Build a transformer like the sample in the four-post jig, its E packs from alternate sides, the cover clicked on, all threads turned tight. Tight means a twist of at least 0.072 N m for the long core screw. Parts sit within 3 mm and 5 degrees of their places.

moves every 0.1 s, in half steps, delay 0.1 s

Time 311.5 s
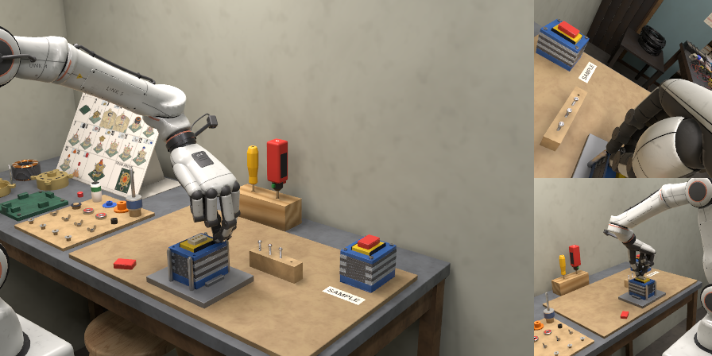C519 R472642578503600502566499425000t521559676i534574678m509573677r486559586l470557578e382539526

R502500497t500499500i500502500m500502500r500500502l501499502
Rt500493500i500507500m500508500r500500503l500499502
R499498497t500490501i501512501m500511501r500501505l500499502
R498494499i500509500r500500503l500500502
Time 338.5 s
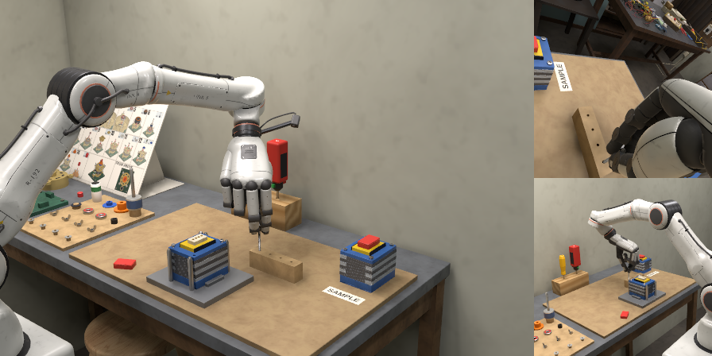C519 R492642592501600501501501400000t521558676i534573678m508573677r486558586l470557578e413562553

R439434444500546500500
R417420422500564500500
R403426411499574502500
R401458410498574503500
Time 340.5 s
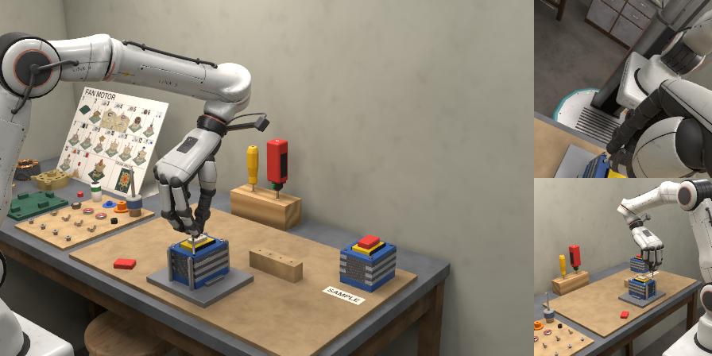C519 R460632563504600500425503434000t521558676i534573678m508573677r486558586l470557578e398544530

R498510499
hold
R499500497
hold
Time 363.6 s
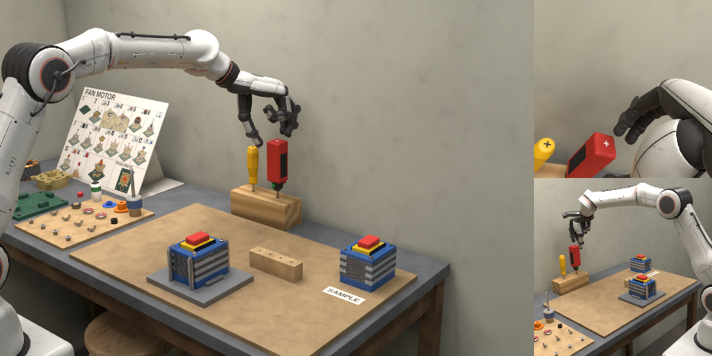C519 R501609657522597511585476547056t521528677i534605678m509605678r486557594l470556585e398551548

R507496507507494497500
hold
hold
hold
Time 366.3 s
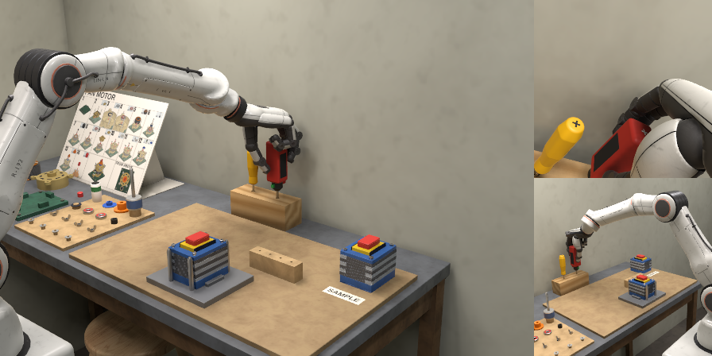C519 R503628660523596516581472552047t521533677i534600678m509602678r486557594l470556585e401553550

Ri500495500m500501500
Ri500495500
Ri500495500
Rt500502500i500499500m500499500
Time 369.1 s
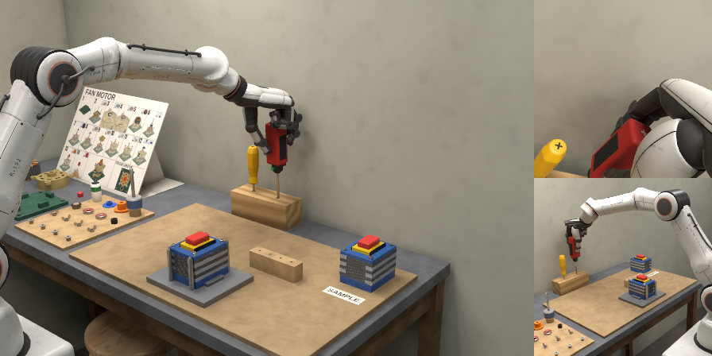C519 R503612660522596516581473552039t522536676i534592678m509599677r486561580l469559572e400552548

R495464492
R489472483500494500500
R481474464500486500500
R468474436500476500500
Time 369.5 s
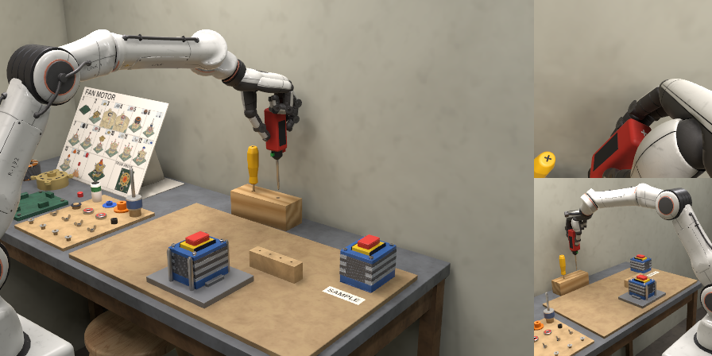C519 R502606659522596516580473553039t522536676i534592678m509599677r486561580l469559572e399551547

R457472419502470501500
R455480418501468503500
R459492421499468502500
R459500423498470503500t503548481
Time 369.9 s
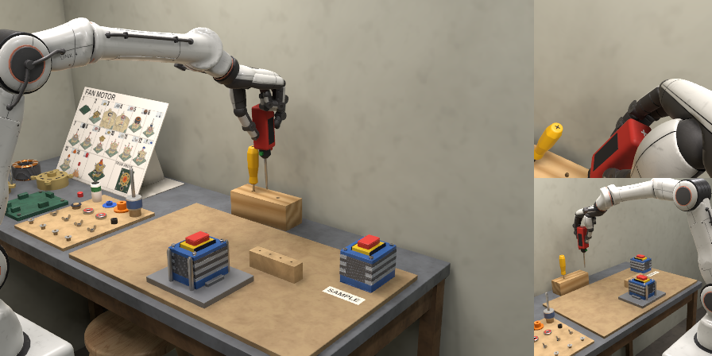C519 R494601644519596521567472568039t522536677i534592678m509599677r486561580l469559572e391542532

R458498422498470503500
R456496421498468503500
R452498412498464503500
R449498407499462504500
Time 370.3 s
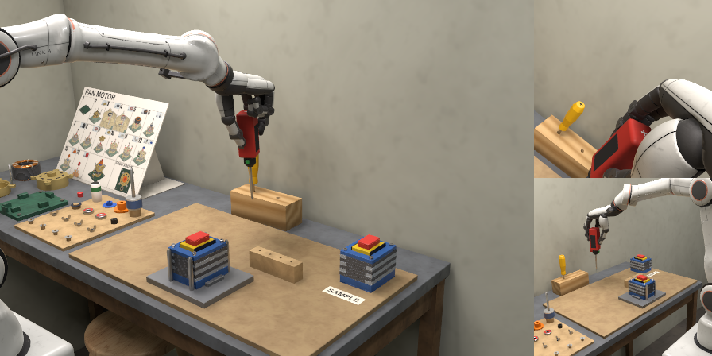C519 R485602628515596523550473582039t521536676i534592678m509599677r486561580l469559572e383538520

R443498396499458504500
R436496386498452503500
R432496381498450503500
R436496386497452505500
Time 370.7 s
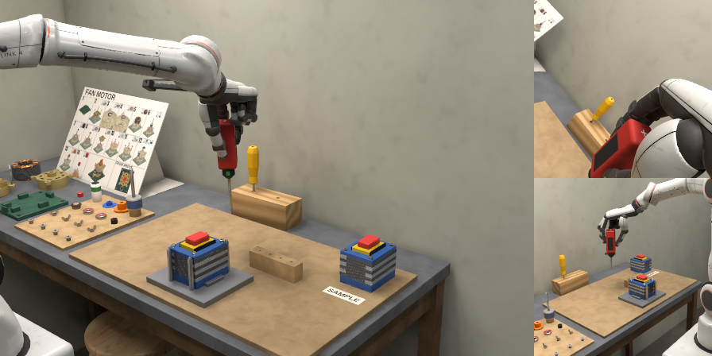C519 R471602604507596527518472594039t521536676i534592678m509599677r486561580l469559572e372536511

R451498411497462505500
R470500447496478507500
R485500476496488507500
R494500491
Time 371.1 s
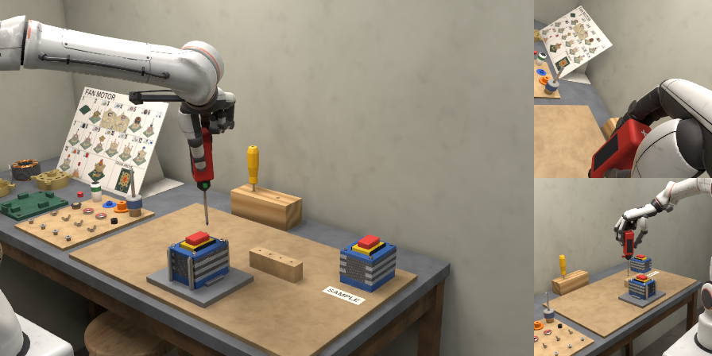C519 R462601589501596528497472596039t521536676i534592678m509599677r486561580l469559572e370536509

hold
R498498499
hold
hold
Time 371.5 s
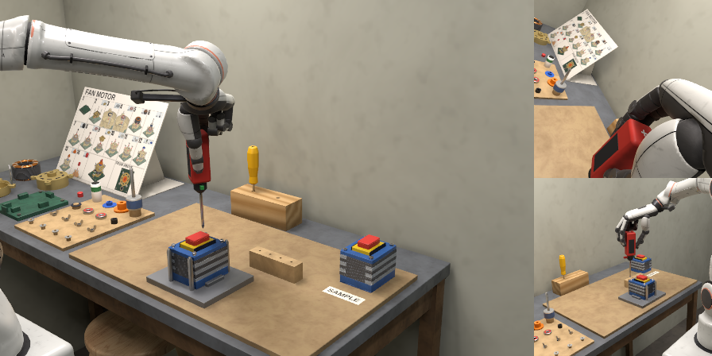C519 R461602588499596526495474596039t521536676i534592678m509599677r486561580l469559572e371536510

hold
R498500499
hold
hold
R498496499
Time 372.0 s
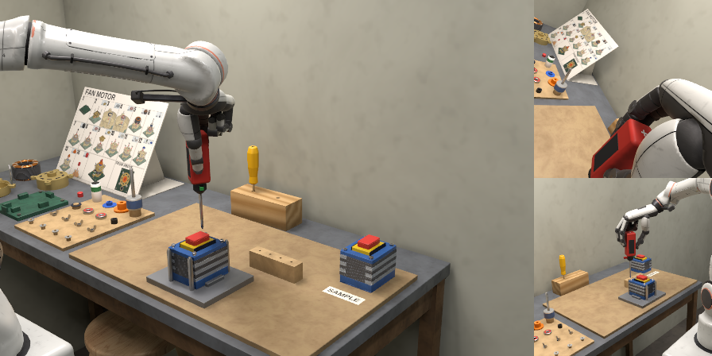C519 R461602588498596526495474596039t521536676i534592678m509599677r486561580l469559572e371536510

hold
R498498499
R497502498497502501500
R494506498497504501500
R496504499
R497502501
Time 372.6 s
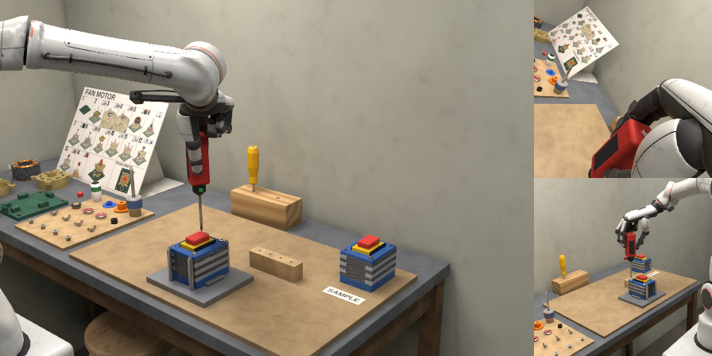C519 R460603587498597525497475597039t521536676i534592678m509599677r486561580l469559572e371536510

R498502499
R498504499
R498506499
R500510500
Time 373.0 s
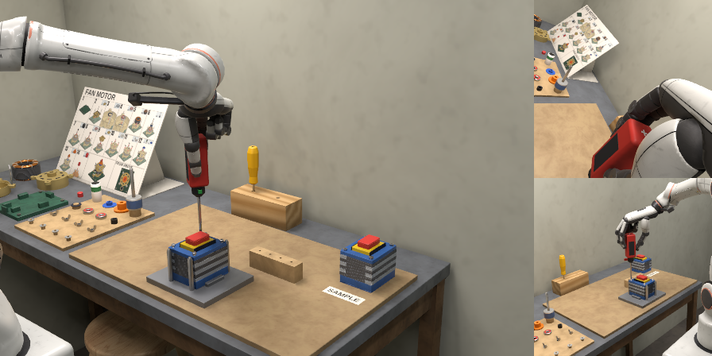C519 R460604587499597525497475597039t521536676i534592678m509599677r486561580l469559572e370536510

R500512500
R500514500
R498514499
hold
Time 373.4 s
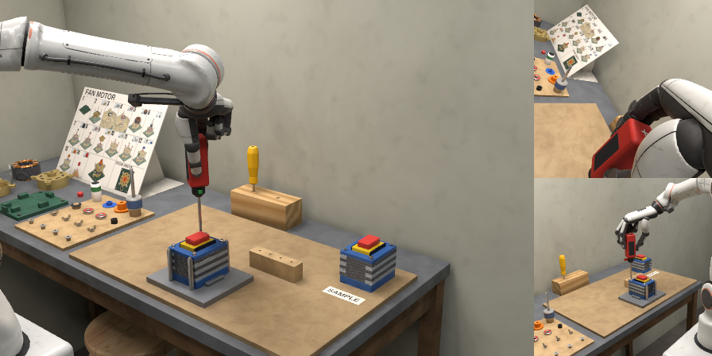C519 R460604587499597525497475597039t520536676i534592678m509599677r486561580l469559572e370536510

hold
R500514500
hold
hold
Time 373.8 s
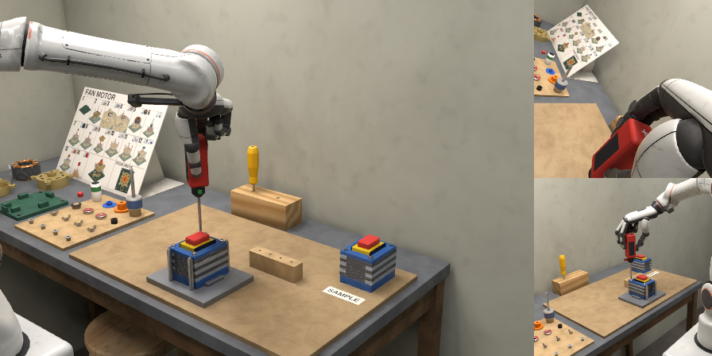C519 R460604587499597525497475597039t520536676i534592678m509599677r486561580l469559572e370536510

hold
hold
Rt506547482
hold
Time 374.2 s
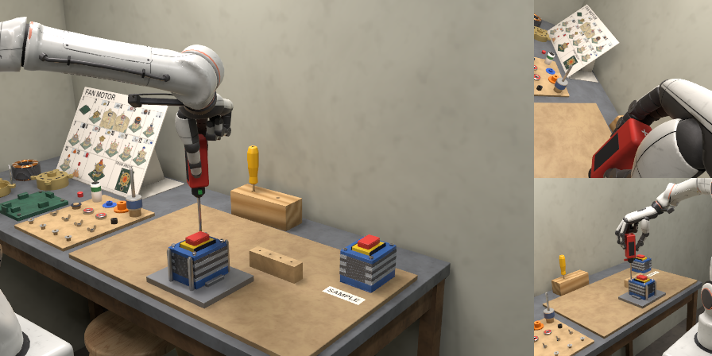C519 R460604587499597525497475597039t520536676i534592678m509599677r486561580l469559572e370536510

hold
hold
hold
hold
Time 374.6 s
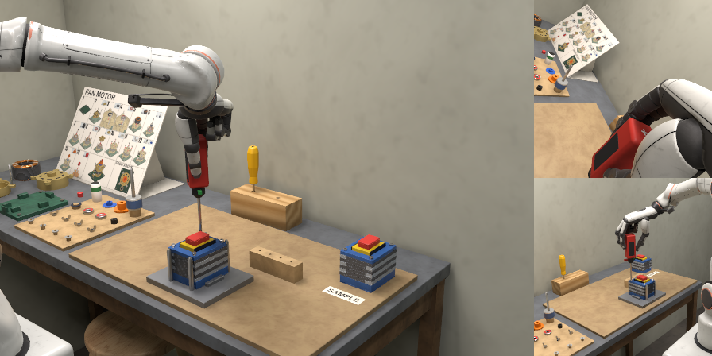C519 R460604587499597525497475597039t521536676i534592678m509599677r486561580l469559572e370536510

hold
hold
hold
hold
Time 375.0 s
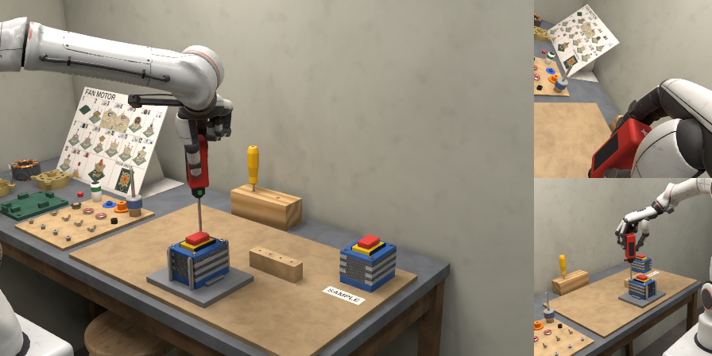C519 R460605587499597525497475597039t521536676i534592678m509599677r486561580l469559572e370536510

hold
hold
hold
R500510500
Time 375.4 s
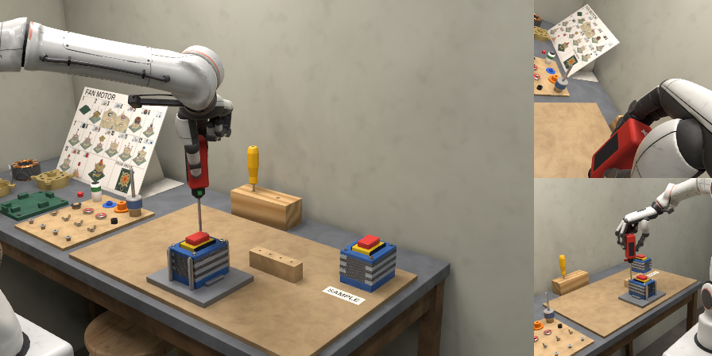C519 R460605587499597525497475597039t521536676i534592678m509599677r486561580l469559572e370536510

hold
R498512499
hold
hold
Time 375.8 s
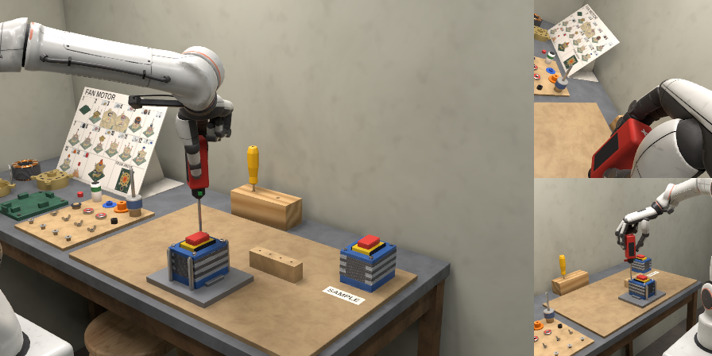C519 R460605587499597525497475597039t521536676i534592678m509599677r486561580l469559572e370536510

hold
hold
hold
R501510498499502502500
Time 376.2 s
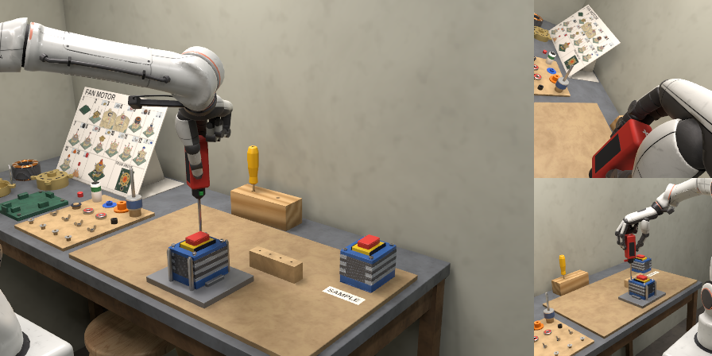C519 R460605587499597525496475597038t514537676i534591678m510601678r486561580l469559572e371536510

R503512499t514547482i496478492m498476492
Rt516548482
hold
Rt518548482
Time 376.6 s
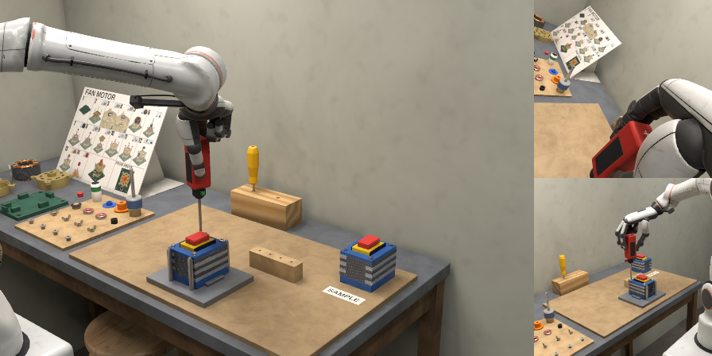C519 R460605587498597525496475597038t513536676i534590677m510601678r486562580l469559572e372536510

hold
R500510500500502500500
R500506500500492500500t519548481m498475491
R503502499500482500500
R503502499500478500500t519548481
